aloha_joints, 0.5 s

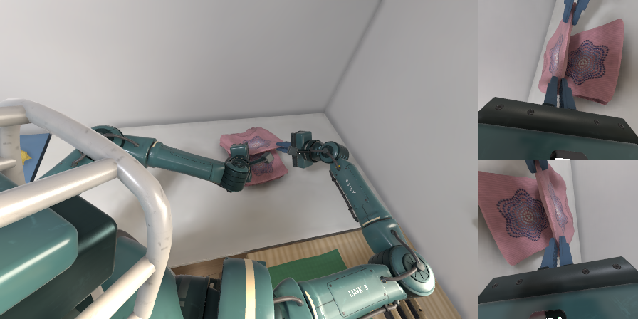R joints 74 73 -74 92 -65 44 -116, 569 -332 878, 58 55 -60, 57 25 78, 7. L joints 93 -18 -100 77 -142 78 26, 513 -213 877, 82 -16 -55, -57 -27 -78, 6. Torso joints 254. Base. Camera 38 -171 1444, 62 -3 -78, 8 -99 10
[1.626, -0.306, -1.748, 1.336, -2.482, 1.363, 0.455, 0.06, 1.285, 1.274, -1.294, 1.599, -1.138, 0.768, -2.027, 0.06, 0.254, 0.000, 0.000, 0.000]

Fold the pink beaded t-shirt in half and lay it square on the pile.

[1.591, -0.340, -1.784, 1.340, -2.515, 1.381, 0.506, 0.04, 1.223, 1.322, -1.298, 1.636, -1.101, 0.717, -2.086, 0.04, 0.254, 0.000, 0.000, 0.000]
